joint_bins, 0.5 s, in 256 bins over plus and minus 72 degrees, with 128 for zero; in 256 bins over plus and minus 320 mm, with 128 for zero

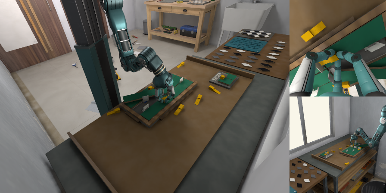R joints 44 16 111 24 -92 142, 414 -270 52, 2 -9 -100, -100 -1 -2, 10, tips 0 -18 151, 4 3 151, -15 8 151. Torso joints 635. Base. Camera 521 -842 563, -26 72 -64, 96 28 -7

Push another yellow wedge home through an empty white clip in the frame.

124 127 129 126 129 131 0 128 128 128 128 128 128 128 128 128 128 128 128 128
